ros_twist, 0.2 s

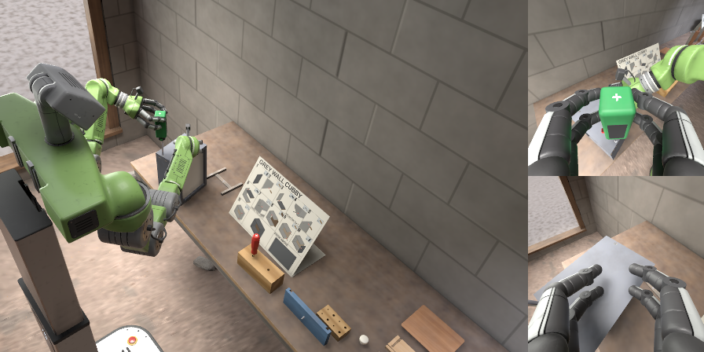R 613 321 1066, 45 63 -63, 82 -58 0, 37, tips 18 -27 147, 18 26 147, -18 27 146, -18 -27 146. L 514 356 1229, 68 -56 -47, -65 -76 -3, 35, tips 19 25 146, 18 -26 145, -18 -24 144, -18 26 146. Base. Camera -240 -982 2340, 53 52 -67, 75 -65 8

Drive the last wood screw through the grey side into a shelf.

right_twist: {linear: {x: 0.000, y: 0.000, z: 0.000}, angular: {x: 0.00, y: 0.00, z: 0.00}}
right_gripper: {position: 0.038}
right_thumb: {thumb_x: 0.000, thumb_y: 0.000, thumb_z: 0.000}
right_index: {index_x: 0.000, index_y: 0.000, index_z: 0.000}
right_middle: {middle_x: 0.000, middle_y: 0.000, middle_z: 0.000}
right_ring: {ring_x: 0.000, ring_y: 0.000, ring_z: 0.000}
left_twist: {linear: {x: 0.000, y: 0.000, z: 0.000}, angular: {x: 0.00, y: 0.00, z: 0.00}}
left_gripper: {position: 0.020}
left_thumb: {thumb_x: 0.000, thumb_y: 0.000, thumb_z: 0.000}
left_index: {index_x: 0.000, index_y: 0.000, index_z: 0.000}
left_middle: {middle_x: 0.000, middle_y: 0.000, middle_z: 0.000}
left_ring: {ring_x: 0.000, ring_y: 0.000, ring_z: 0.000}
cmd_vel: {linear: {x: 0.000, y: 0.000}, angular: {z: 0.00}}
